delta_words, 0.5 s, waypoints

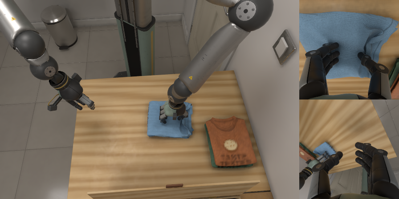R -260 721 360, 28 96 -6, -83 27 49, 32, tips 0 -26 145, 23 24 146, 0 24 147, -23 24 146. L 90 897 376, 0 100 1, 100 0 -8, 46, tips 0 31 144, 23 -34 146, 0 -32 146, -23 -35 146. Base. Camera 925, -2 88 47, 100 2 0

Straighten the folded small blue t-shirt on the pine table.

R right 0 close 1t500500500i500500500m500500500r500501500 L right 8 down 1 near 1 tipaway 0 open 16t500505500i500493500m500493500r500493500 B500500500
